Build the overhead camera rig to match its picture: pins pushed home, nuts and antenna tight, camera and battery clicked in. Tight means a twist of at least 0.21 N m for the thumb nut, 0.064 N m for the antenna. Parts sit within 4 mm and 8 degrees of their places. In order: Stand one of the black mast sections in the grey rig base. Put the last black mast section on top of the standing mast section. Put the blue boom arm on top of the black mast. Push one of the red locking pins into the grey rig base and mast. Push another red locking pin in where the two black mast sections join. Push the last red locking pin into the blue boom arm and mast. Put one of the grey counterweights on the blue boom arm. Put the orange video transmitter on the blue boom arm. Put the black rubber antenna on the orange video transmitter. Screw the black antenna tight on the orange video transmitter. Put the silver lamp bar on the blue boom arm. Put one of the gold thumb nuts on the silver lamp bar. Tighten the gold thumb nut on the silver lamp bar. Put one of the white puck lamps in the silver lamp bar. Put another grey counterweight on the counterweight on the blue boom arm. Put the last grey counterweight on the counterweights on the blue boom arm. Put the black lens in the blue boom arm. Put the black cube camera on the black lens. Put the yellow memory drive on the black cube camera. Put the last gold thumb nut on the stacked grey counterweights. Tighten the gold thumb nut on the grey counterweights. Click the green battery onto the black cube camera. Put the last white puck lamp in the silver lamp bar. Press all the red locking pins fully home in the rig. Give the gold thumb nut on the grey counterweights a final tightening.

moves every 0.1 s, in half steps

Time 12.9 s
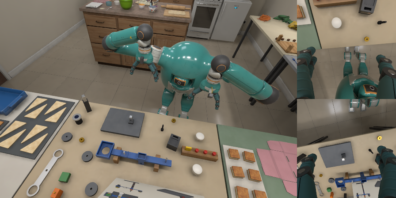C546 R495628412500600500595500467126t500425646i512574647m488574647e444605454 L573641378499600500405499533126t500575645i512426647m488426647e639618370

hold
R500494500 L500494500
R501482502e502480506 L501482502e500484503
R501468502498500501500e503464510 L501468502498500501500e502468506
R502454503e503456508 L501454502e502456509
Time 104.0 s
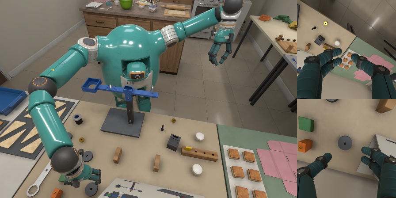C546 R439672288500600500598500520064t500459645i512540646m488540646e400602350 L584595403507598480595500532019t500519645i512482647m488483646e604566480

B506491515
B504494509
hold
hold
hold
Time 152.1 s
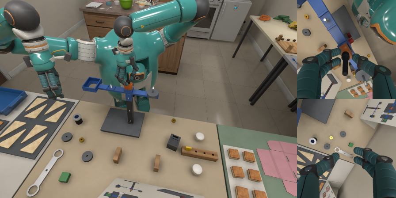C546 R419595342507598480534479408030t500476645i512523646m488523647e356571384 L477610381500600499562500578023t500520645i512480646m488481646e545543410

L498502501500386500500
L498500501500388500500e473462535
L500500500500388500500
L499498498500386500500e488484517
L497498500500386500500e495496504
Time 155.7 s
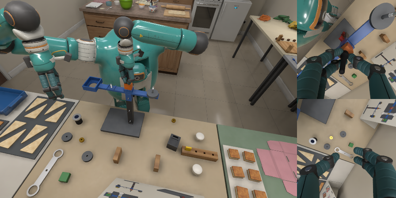C546 R419595341507598481534479408030t500476645i512523646m488523647e356571384 L477611380500600500546500411004t500511645i512484647m488496644e549570394

L498500501500616500500i500515494m500496501e498498501
L498500501500616500500t500494498i500513496m500501500e500500500
L498500501500616500500t500493497i500513495m500503499e499504498
L498500501497616500500t500492497i500514495m500503499e500496500
L500500503497616500500t500492497m500499500e499502498
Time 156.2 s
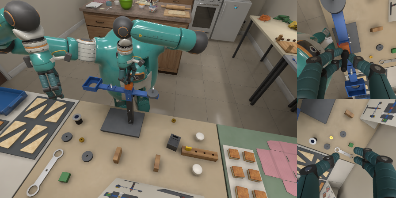C546 R419595341507598480534479408030t500476645i512523646m488523647e356571384 L476611380500600500444500417004t500511645i512484648m488496644e548569394

L500500503500598500500t500496498i500511496m500497501
L498500501500554500500t500495497i500512495m500499500
L499500498500516500500t500493497i500513495
Lt500491496i500514494m500500499
L500500500t500490496i500515494m500501500
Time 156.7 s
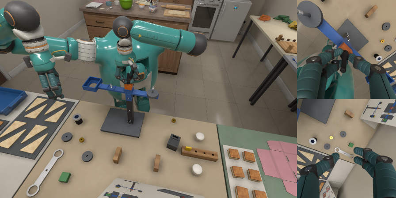C546 R419595342507598480534479408030t500476645i512523646m488523647e356571384 L476611380500600500414500450003t500511645i512485647m488497643e548572393

Lt500494498i500509497
L500498500t500499500i500502500m500500501
Lt500502500i500499500m500498500
L500498500t500503500i500498500m500496500
Lt500504499i500497499m500495500
Lt500506500i500495499m500490501
Lt500506500m500488502
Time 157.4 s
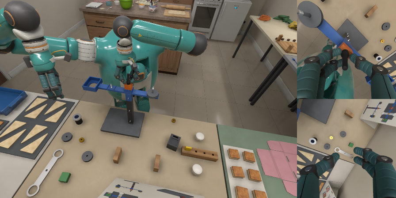C546 R419595342507598480534479408030t500476645i512523646m488523647e356571384 L476610380500600500414500450012t500516645i512481647m488492644e548571393

Li500499499m500490502
Li500501500m500493502
Li500502500
R500508493500498500500t500495500i500505500m500505500 L500490500
R496530475501490502500 L500466500
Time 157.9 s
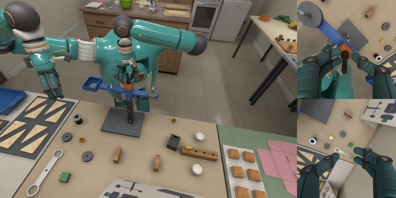C546 R419596341507598481535479409032t500475645i512524646m488524647e356571384 L476609380500600500414500450022t500520645i512480647m488482646e548571393

R493554453502484503500 L500442500e492464513
R490576433502478506500 L502428499e488456517
R489590421503472508500 L507428502500494500500e492458519
R487596420503470508500 L522436516499480498500m500499501e513450530
R484600422503470508500 L545452534497462500500e542442546
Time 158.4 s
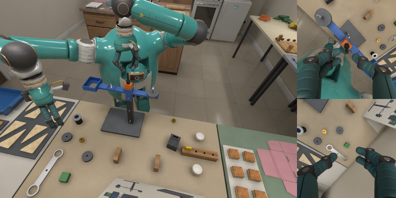C546 R416616324506599486555485418040t500471645i512528647m488528647e358576378 L478592382500600499417500444022t500520645i512480647m488481646e547560398

R478602427505468506500 L568478554496442501500m500499500e575454557
R469604436504466505500 L586498568494426499500e592468563
R459608448502466506500 L592506573496420501500e597478570
R447610459503466508500 L593508571496418501500e595480581
R437608472505468506500 L595508567496416501500e591484592
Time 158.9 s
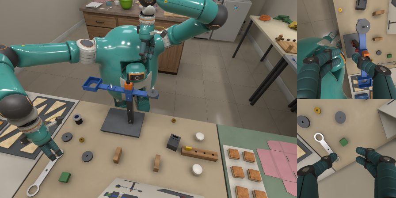C546 R407645308503600492578493438040t500471645i512528647m488528647e360583372 L500590399501600494468495405023t500520645i512480647m488480646e570551417

R430602487505468504500 L595506561495416504500e588492601
R424602502505468504500 L598506552494418505500e582502606
R420600510504470505500 L600508540495418504500e576514605
R418594511502470503500 L600506530494418505500e560520605
R424596512504472502500 L602506519494418505500e556530603
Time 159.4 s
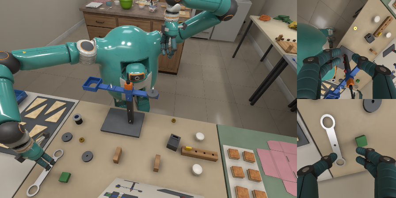C546 R386672308501600498593498463040t500471645i512528647m488528647e357590374 L526592411503599489544489411023t500520645i512480647m488480646e592553446

R437592509504478502500 L603504508492418506500e547534597
R456586508504484502500 L606508496493418508500e539540589
R478566504501490502500 L609506486492420506500
R494546502 L613506478490420507500
R500522500 L612506474492420509500
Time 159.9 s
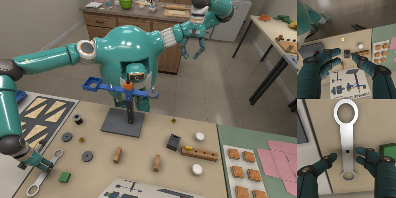C546 R376692310500600500597500475040t500471645i512528647m488528647e357597372 L555594410505599485594490466023t500520645i512480647m488480646e601563469

L611506472490420510500
L601506472490426507500
L589504476490436507500
L567504480492452506500
L543502488495470504500
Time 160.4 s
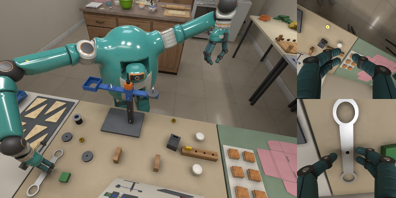C546 R376693310500600500597500475040t500471645i512528647m488528647e358598372 L581595404506598481596500529023t500520645i512480647m488480646e603570478

L520500493498486501500
hold
hold
hold
R502512496
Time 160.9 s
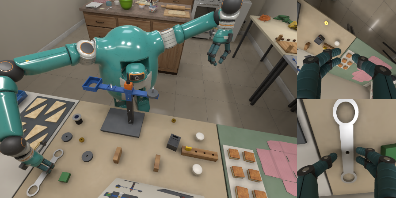C546 R376693310500600500597500475040t500471645i512528647m488528647e358598372 L583595403507598481594500535023t500520645i512480647m488480646e603570478

R502522493
R502526493
R500522497
R500514500
hold
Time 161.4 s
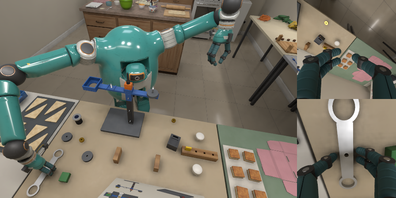C546 R377698309500600500597500475040t500471645i512528647m488528647e359601370 L583595403507598481594500535023t500520645i512480647m488480646e603570478

hold
Rt500504500i500496500m500496500
Ri500495500m500495500
Rt500504500
Rt500504500i500495500m500495500
Rt500504500i500495500m500495500
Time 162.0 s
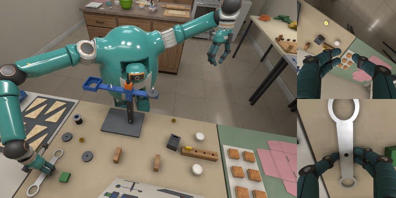C546 R377698308500600500597500475032t500475645i512523646m488524647e359601370 L583595403507598481594500535023t500520645i512480647m488480646e603570478

Rt500504500i500495500m500495500
Rt500504500i500499500m500495500
Rt500501500m500499500
Rt500508497i500493498m500494498
Rt500517493i500486495m500487495
Rt500523490i500481493m500482493
hold
R500500500
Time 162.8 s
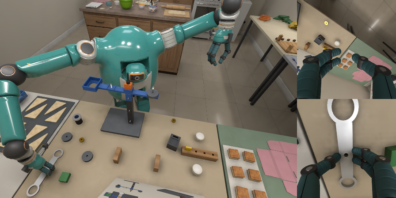C546 R377697308500600500597500475020t500482643i512518646m488518646e359601370 L583595403507598481594500535023t500520645i512480647m488480646e603570478

R500482500t500520492i500483494
R498464501t500513495i500490497m500490497
R499440498i500489496m500489496
R500428500t500515494i500488496
R500422500t500515493i500488495m500488495
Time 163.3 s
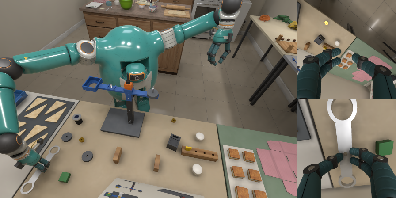C546 R377684309500600500597500475013t500485643i512514645m488514645e357595373 L583595403507598481594500535023t500520645i512480647m488480646e603570478

R500424500500500500500
R500436500
R500454500
R500476500
R500492500
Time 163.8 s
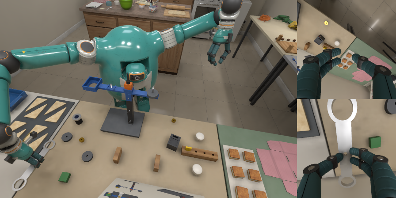C546 R377672309500600500597500475013t500485643i512514645m488514645e355590376 L583595403507598481594500535023t500520645i512480647m488480646e603570478

hold
hold
B499501496
B495502484
B490504467
B486505451
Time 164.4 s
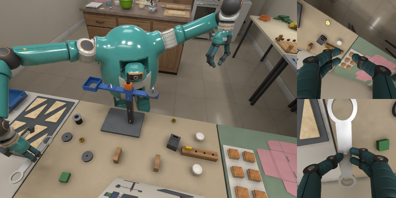C546 R367672318500600500595500469013t500485643i512514645m488515645e352590384 L580595398505598480596500529023t500520645i512480647m488480646e604570473

B483506441
B481507437
B482507441
B486506451
B491504466
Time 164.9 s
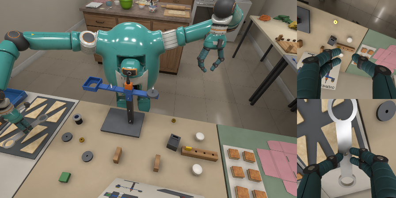C546 R343671353500600499586500449013t500484643i512514645m488515645e341590421 L567595387501598479600500508023t500520645i512480647m488480646e607570454

B496502485
hold
hold
hold
hold
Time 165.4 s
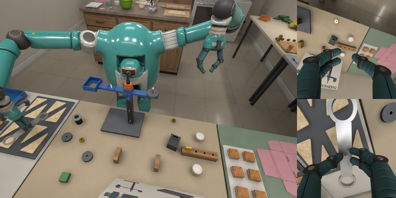C546 R342672354500600500586500449013t500484643i512514645m488515645e340590425 L566595386501598480600500507023t500520645i512480647m488480646e607570452

hold
hold
hold
R519476506500498500500
R541448512500496500500
R562424516500494500500
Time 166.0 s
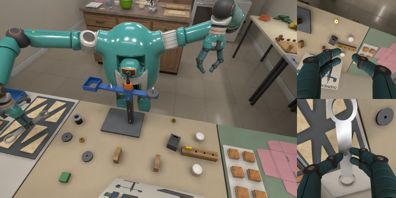C546 R346666356500600500586500450013t500484643i512514645m488515645e340588427 L566595386501598480600500507023t500520645i512480647m488480646e607570452

R574412519500492500500
R580404520500490500500
R580402520502490499500
R580402520502492499500
R581402522502492499500
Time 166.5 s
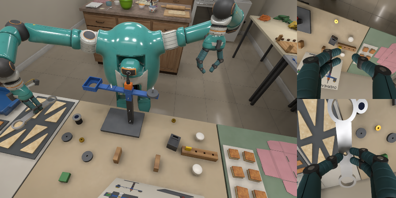C546 R367641361500600499590500457013t500484643i512514645m488515645e340581431 L566595386501598480600500507023t500520645i512480647m488480646e607570452

R584402522502490499500
R584406522502490499500
R590410523502492499500
R595416524502492499500e524478455
R602426526500490500500
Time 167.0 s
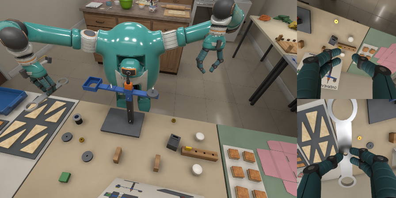C546 R390616367500600500593499464013t500484643i512514645m488515645e344577423 L566595386501598480600500507023t500520645i512480647m488480646e607570452

R609438529501490502500
R614452530503490500500
R619464529502490499500
R623478531502490499500e560474433
R622490534502490499500e569472436
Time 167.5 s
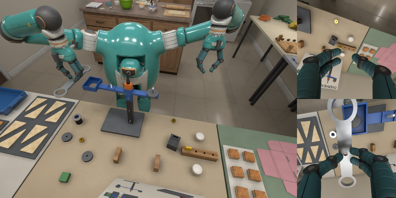C546 R421604375500600500596500473013t500484643i512514645m488515645e358571405 L566595386501598480600500507023t500520645i512480647m488480646e607570452

R622496534500492497500e578474437
R624500532500492497500e586476438
R612514529502492499500
R594526525500492500500
R555540514
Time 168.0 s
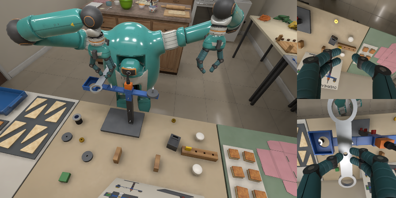C546 R452607384499600500598501481013t500484643i512514645m488515645e380566390 L567595386501598480600500507023t500520645i512480647m488480646e607570452

R519542506
R500528500500500497500
hold
hold
R500500500
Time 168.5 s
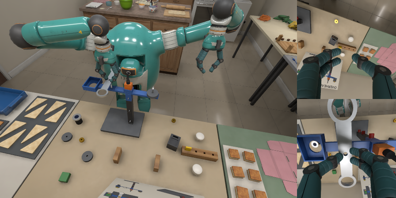C546 R454612384500600500598500481013t500484643i512514645m488515645e381568388 L566595386501598479600500507023t500520645i512480647m488480646e607570452

R500502500
R502514499500502497500
R504526499500504497500
R502528499502504499500
R500522500
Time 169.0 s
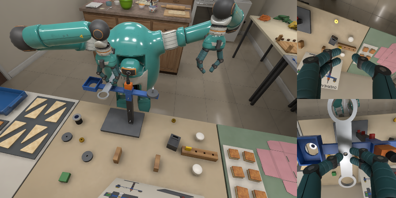C546 R455617384501600501598499479013t500484643i512514645m488515645e381570387 L566595386501598480600500507023t500520645i512480647m488480646e607570452

R500522500
R500522500
R500518500
R500514500
R500510500
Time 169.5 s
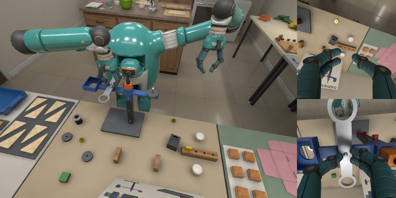C546 R455622384502600501598499479013t500484643i512514645m488515645e380573386 L566595386501598479600500507023t500520645i512480647m488480646e607570452

R500504500
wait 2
Rt500514494i500489496m500490496
R500498500t500504498i500498499m500498499
R500496500t500492501i500509501m500508501
Rt500488502i500512501m500512501
Rt500487503i500512502m500512502
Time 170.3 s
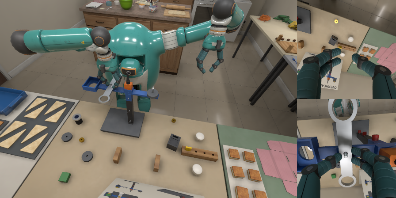C546 R455622384502600501598499479024t500479644i512520646m488520646e380573386 L566595386501598480600500507023t500520645i512480647m488480646e607570452

Ri500507501m500507501
Rt500497500
hold
R500496500 L494498499t500505500i500496500m500496500
R497472500500502500500e499480508 L470494497t500507500i500494500m500494500
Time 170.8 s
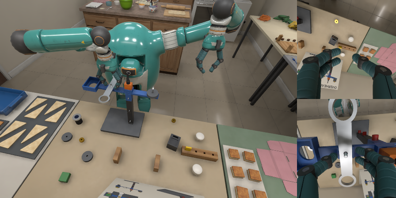C546 R455621384501600501598499479038t500472645i512527647m488527647e380573386 L565595386501598479600500507027t500523645i512479647m488479646e607570452

R492446499499506498500 L445498496503498500500
R476430495497520500500 L434538495508496501500t500503500
R457422492496534501500 L436582495510496503500
R432422489492552499500 L455612496508496501500
R406426485489566498500 L473622500508496501500
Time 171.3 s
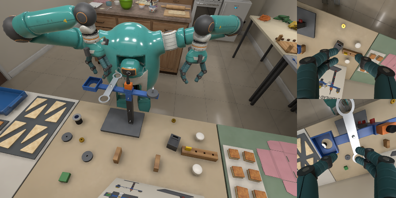C546 R443602382502600495586496450039t500472645i512527647m488527647e373564395 L551613384501599486599500511035t500527645i512475647m488474646e605570442

R388444481489572496500 L484626502507496502500e506524488
R377466479491572494500 L490626500507496502500e505522486
R373484477490570493500 L493626500507496502500
R373496477490568493500 L493626500507496502500
R382498478490564493500 L493624500507498502500
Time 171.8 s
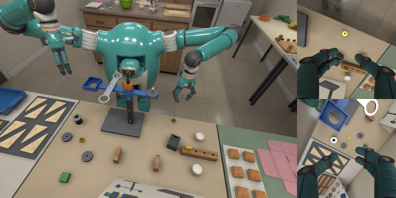C546 R410595376502599484537485409039t500472645i512527647m488527647e352567417 L548647384500600494599501515035t500527645i512475647m488474646e606577436

R393500480491558492500 L493626500506498501500
R416500485492544493500 L493628500506496501500e491544454
R442500489495530496500 L492624499506496501500
R471498494496516498500 L494616499506496501500
R490502497 L496606501
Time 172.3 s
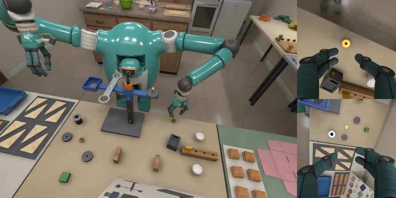C546 R393595373502598479507479403039t500472645i512527647m488527647e344571431 L547681384501600500598499518035t500527645i512475647m488474646e603590424

R500500500500500500500 L498580501501498502500
L498554501
L500528500
hold
hold
hold
